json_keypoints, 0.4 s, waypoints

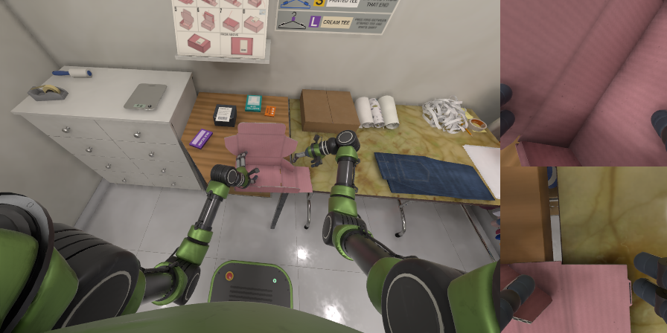R 640 -211 791, 18 21 -96, 5 -98 -21, 80, tips 0 -49 146, 12 48 147, -12 48 147. L 585 52 803, 84 -19 -50, -52 -50 -69, 113, tips 0 65 146, 12 -65 147, -12 -64 147. Base. Camera 99 6 1543, 55 5 -84, 9 -100 0
{"right": {"points": [618.5, -236.4, 906.5, 637.9, -161.8, 801.8, 642.9, -259.5, 780.9], "thumb": [0.0, -48.9, 145.7], "index": [11.5, 48.4, 146.8], "middle": [-11.5, 47.9, 146.6]}, "left": {"points": [483.3, 75.0, 862.7, 550.0, 18.6, 757.0, 619.3, 85.0, 848.6], "thumb": [0.0, 65.1, 145.9], "index": [11.5, -65.0, 146.9], "middle": [-11.5, -64.2, 146.9]}, "base": [0.0, 0.0, 0.000]}

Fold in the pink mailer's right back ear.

{"right": {"points": [548.6, -183.0, 895.4, 590.8, -115.0, 792.9, 595.9, -214.0, 778.3], "thumb": [0.0, -49.2, 145.7], "index": [11.5, 48.0, 146.8], "middle": [-11.5, 48.5, 146.6]}, "left": {"points": [481.8, 72.5, 848.4, 545.6, 16.2, 736.8, 621.1, 86.7, 839.3], "thumb": [0.0, 92.1, 133.9], "index": [11.5, -66.3, 145.9], "middle": [-11.5, -64.4, 146.7]}, "base": [-0.1, -0.1, 0.000]}
